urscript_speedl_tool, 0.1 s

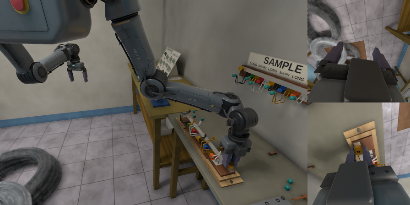R 305 511 465, 0 100 0, -100 0 -9, 25. L -525 385 1087, 0 100 0, 99 0 -15, 94. Base. Camera 1387, 0 46 89, 100 0 0

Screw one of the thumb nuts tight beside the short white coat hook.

speedl(in_tool([0.003, -0.007, 0.000, -0.03, 0.01, 2.20]), a=5) # right
rq_move(255) # right
speedl(in_tool([0.000, 0.000, 0.000, 0.00, 0.00, 0.00]), a=5) # left
rq_move(0) # left
set_base([0.000, 0.000, 0.00])
